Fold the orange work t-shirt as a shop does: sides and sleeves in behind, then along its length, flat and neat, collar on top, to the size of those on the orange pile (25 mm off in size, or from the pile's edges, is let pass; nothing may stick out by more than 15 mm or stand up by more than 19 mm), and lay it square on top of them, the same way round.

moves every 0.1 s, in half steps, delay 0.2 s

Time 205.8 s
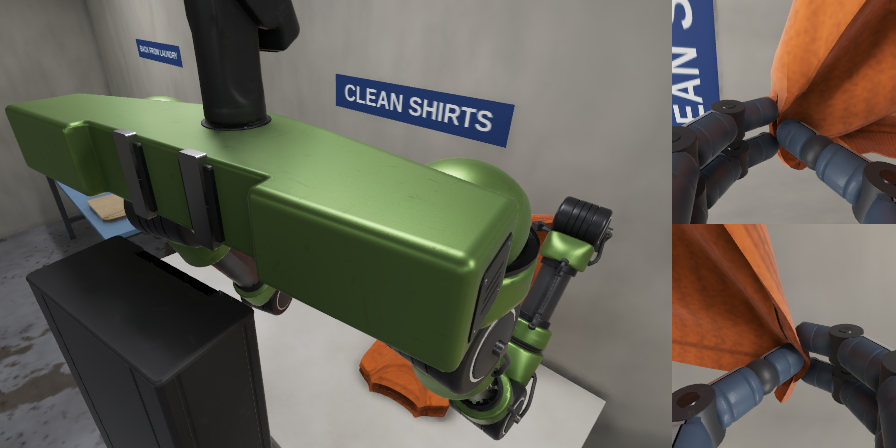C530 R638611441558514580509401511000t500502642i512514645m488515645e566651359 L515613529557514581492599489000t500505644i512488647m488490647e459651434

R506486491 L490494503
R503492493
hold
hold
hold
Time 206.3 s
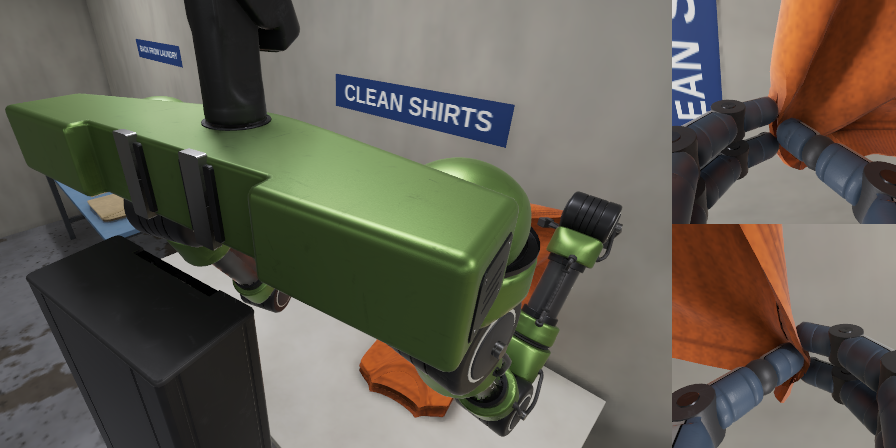C530 R640608439558514580509401512000t500502642i512514645m488515645e568649360 L513612530557514581492599489000t500505644i512488647m488490647e459651435

hold
hold
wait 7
R499494498 L499500498
R499488498502500499500 L499502498
R500478500503500498500 L502510499
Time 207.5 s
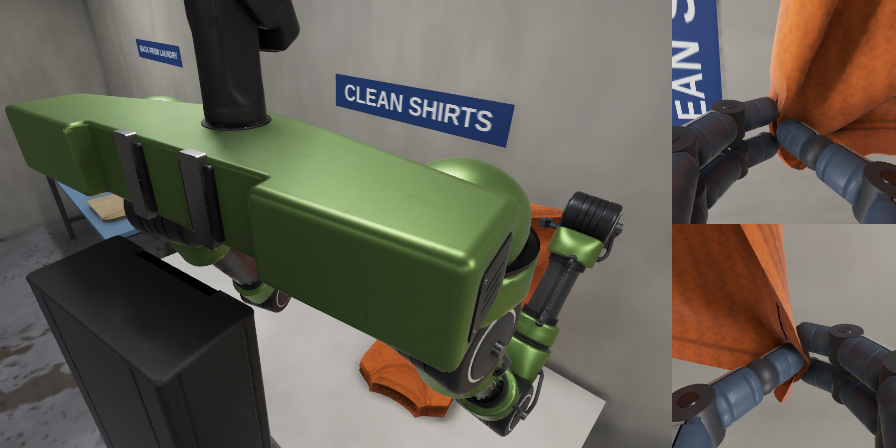C530 R640608439558514580509401511000t500502642i512514645m488515645e568649360 L513612530557514581492599489000t500505644i512488647m488490647e459651435

R499470503505500497500 L504516500
R500462504506500494500 L507522500498500501500
R501458506508500493500 L507524500
R501456506508500493500 L507526500
R501456506509500495500 L505528501498500501500
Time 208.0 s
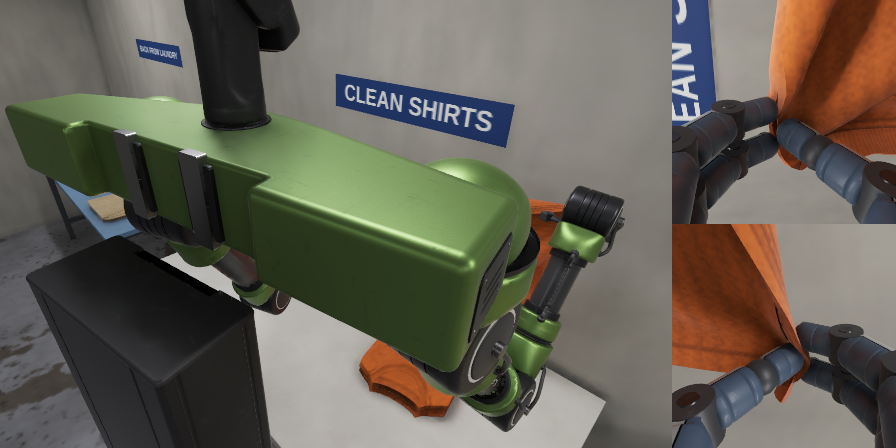C530 R640603440558511581506401509000t500502642i512514645m488515645e570648362 L515615530557515581491599488000t500505644i512488647m488490647e459652433

R500454507509500495500 L507528503
R500454507509500495500 L508526502498500501500
R499458505509500495500 L507526500
R500460504509500495500 L507524500498500501500
R499468503 L504518500
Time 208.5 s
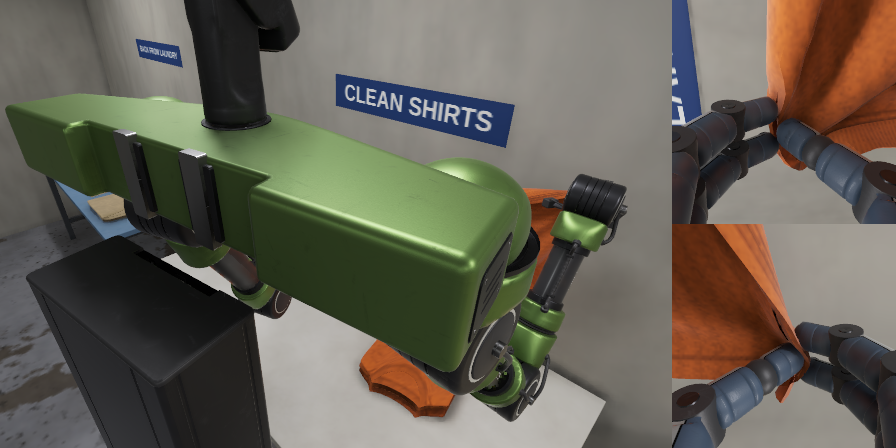C530 R641594442559504581503400503000t500502642i512514645m488515645e572645364 L517621531557516580491599487000t500505644i512488647m488490647e458653431

R501476502 L503512501
hold
R499492498502500499500
hold
hold
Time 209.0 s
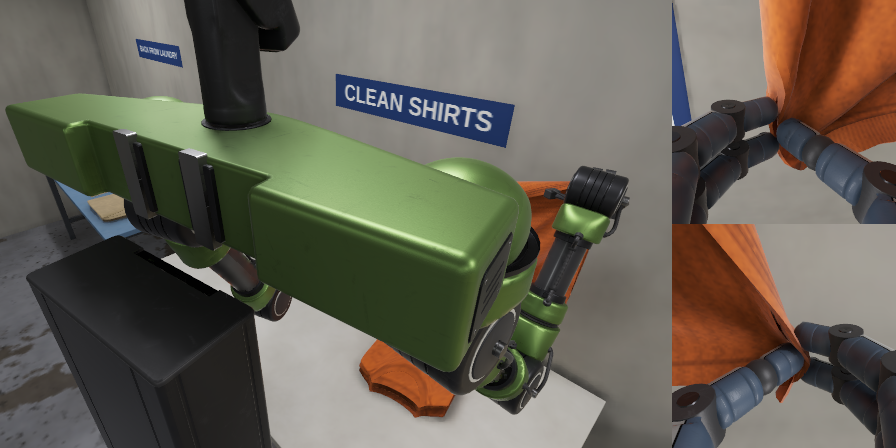C530 R641590443559501581501400500000t500502642i512514645m488515645e574643366 L518624532557517580490599486000t500505644i512488647m488490647e458654430

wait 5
R498488497e500490500 L498488497e502488503
R498472497e500474500 L498472497e502472503
R498454497e501456502 L498454497e503454505
R498442497e502444503 L496442498e503444505
R498438497e502442503 L496440498e503440505
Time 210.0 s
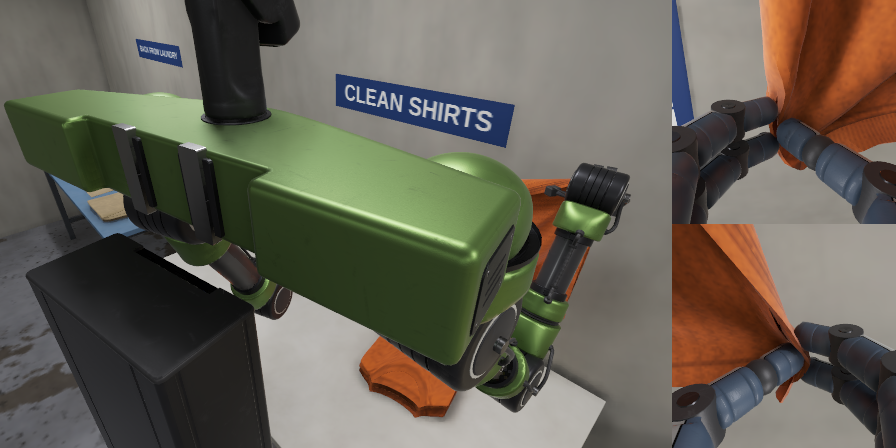C530 R641586443559501581501400500000t500502642i512514645m488515645e574640366 L518621531557517580490599486000t500505644i512488647m488490647e458650430

R498446497e498446501 L496446498e501444502
R499464498e497462499 L499464498e501458502
hold
L499494498
hold
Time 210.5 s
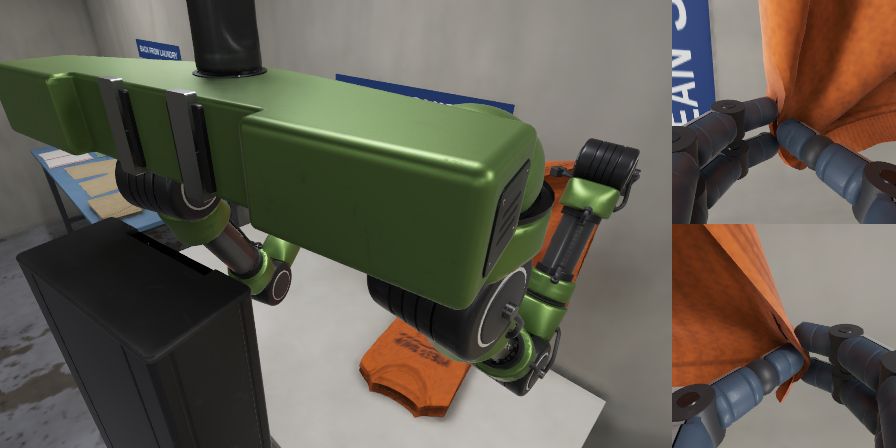C530 R641577443559500581501400500000t500502642i512514645m488515645e573631366 L518612531557517580490599486000t500505644i512488647m488490647e458641430

hold
hold
hold
hold
hold
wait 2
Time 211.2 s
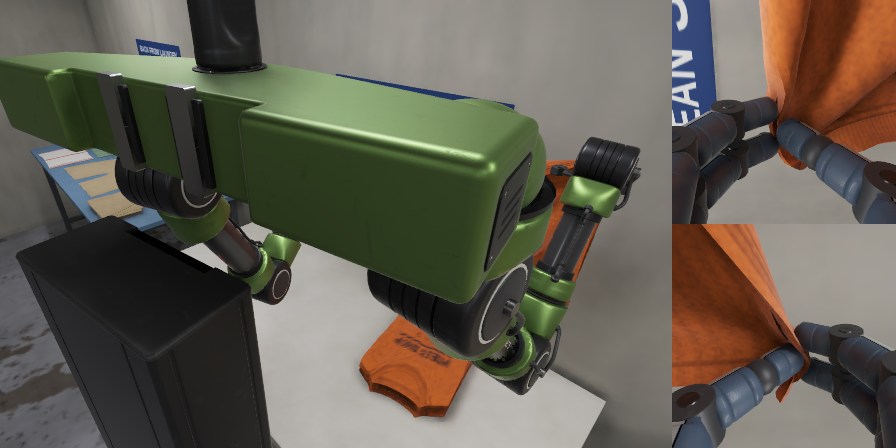C530 R641577443559501581501400500000t500502642i512514645m488515645e573631366 L518612531557517580490599486000t500505644i512488647m488490647e458641430

B500502500
B500506499
B499513498
R493496500 L493498500500500500500 B498519497
B498525496
L488500503 B498530495
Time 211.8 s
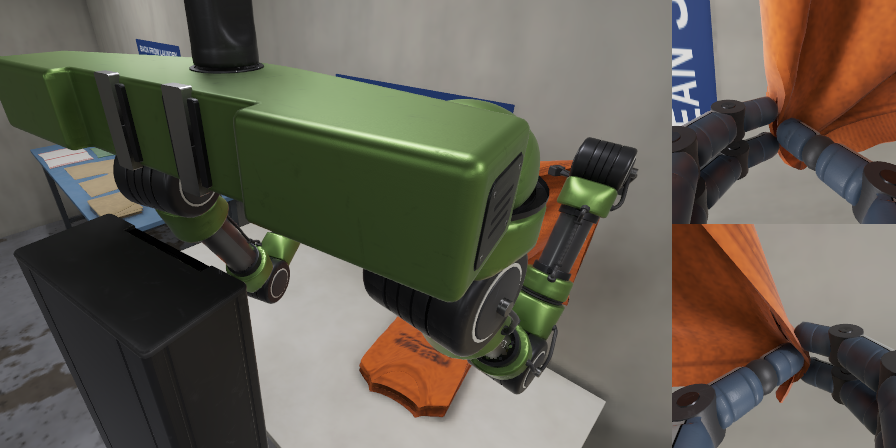C530 R639577444559501581501400500000t500502642i512514645m488515645e569631368 L516611533558517580490599486000t500505644i512488647m488490647e455641433

B498536494
B498541493
B497546492
B497550491
B497554491
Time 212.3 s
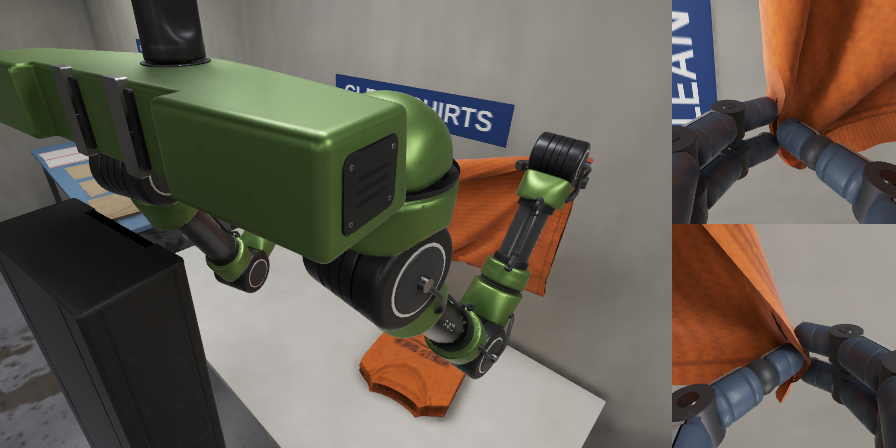C530 R623577451561501579501400500000t500502642i512514645m488515645e553631376 L502612543560517579490599487000t500505644i512488647m488490647e440641444

B496558491
B496561490
B496564489
B496567489
B496568488
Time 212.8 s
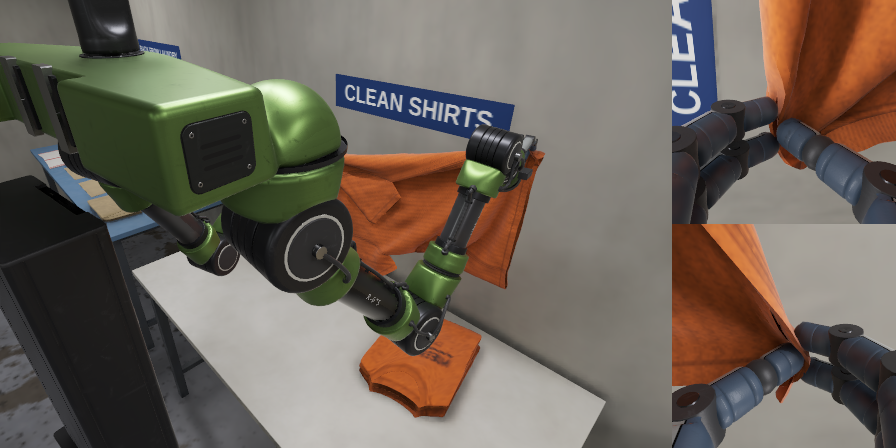C530 R600577462564500577501400500000t500502642i512514645m488515645e528631389 L483611558562517576489599487000t500505644i512488647m488490647e417641461

B496569488
B496570488
B496571489
B496570489
B496569488
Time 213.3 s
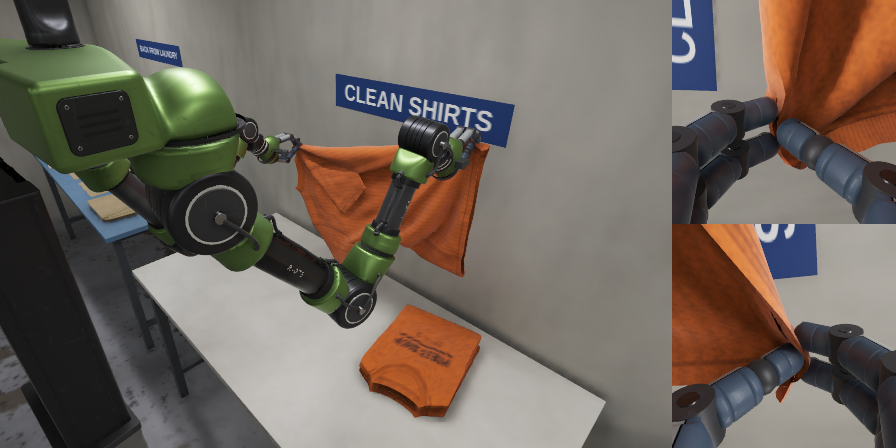C530 R574577477567501574501400500000t500502642i512514645m488515645e498631407 L461612578566517573489599487000t500505644i512488647m488490647e391641484

B496567488
B496565489
Rm500484493 B496563490
B496560490
B496557490
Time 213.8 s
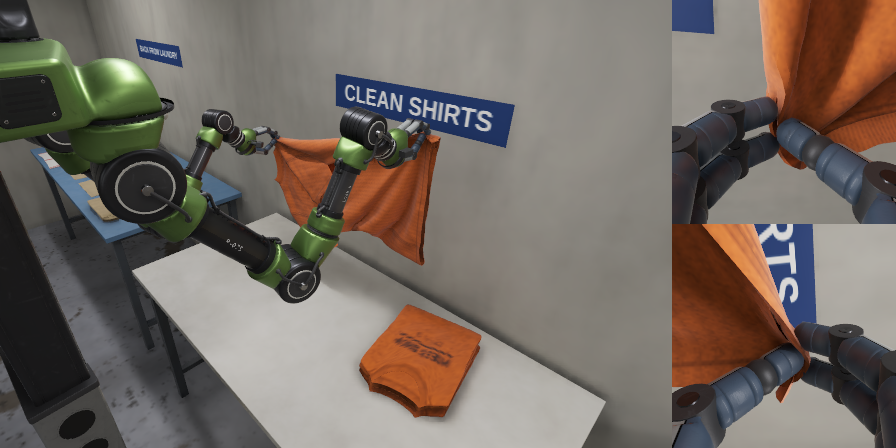C530 R549577492570501571501400500000t500502642i512514645m488515645e471631425 L440612597569517571488599488000t500505644i512488647m488490647e367641506

B497553491
B497549492
B497544493
B497539493
B498534494
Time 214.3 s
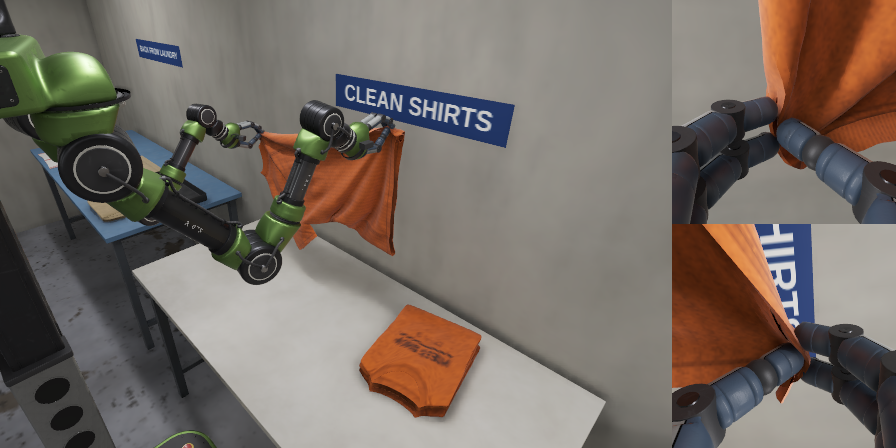C530 R530577504572501569501400500000t500502642i512514645m488515645e450631440 L425612613571517568488599488000t500505644i512488647m488490647e348641524

B498528495
B499522497
B499516498
B499511498
hold
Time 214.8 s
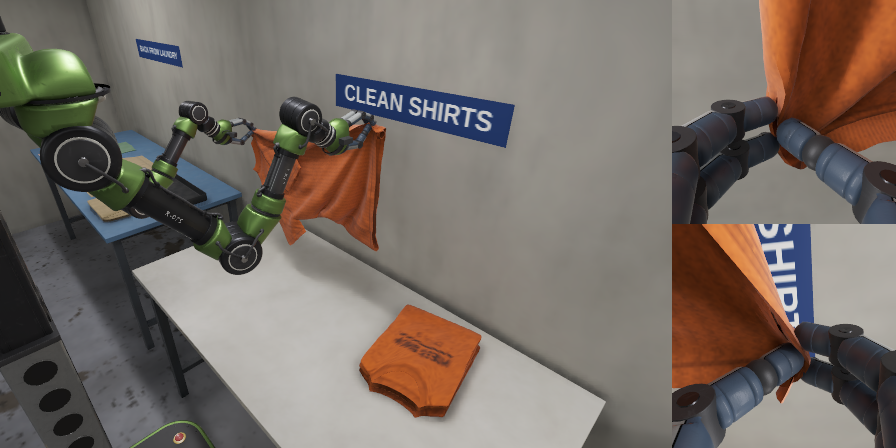C530 R521577510574500568501400500000t500502642i512514645m488515645e440631447 L417612621572517567488599488000t500505644i512488647m488491647e340641533

hold
L500496494
hold
hold
hold
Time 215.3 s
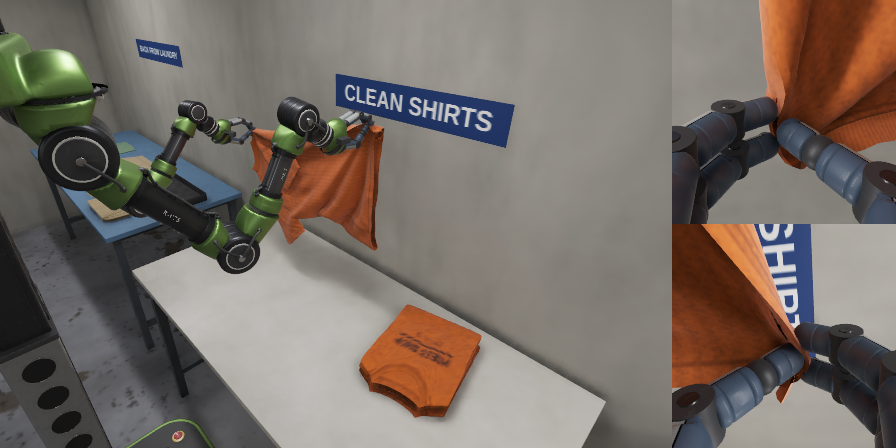C530 R521577510574501568501400500000t500502642i512514645m488515645e439631448 L417612621572517567488599489000t500505644i512488647m488491647e339641534

hold
hold
R497498497
hold
hold
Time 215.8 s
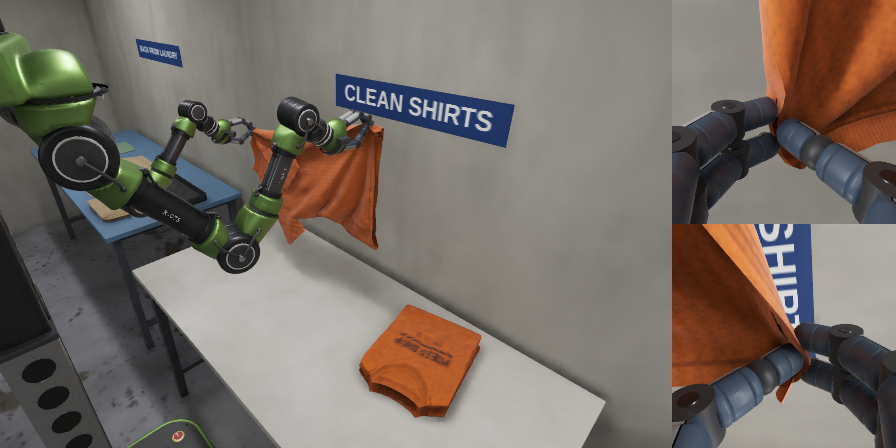C530 R520577510574501568501400500000t500502642i512514645m488515645e439631448 L417612622572517567488599488000t500505644i512488647m488491647e339641534

hold
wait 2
R501500501 L500498503
R507502507 L504500507
R516508515499500501500 L512502516499500501500
R526514525 L522504526
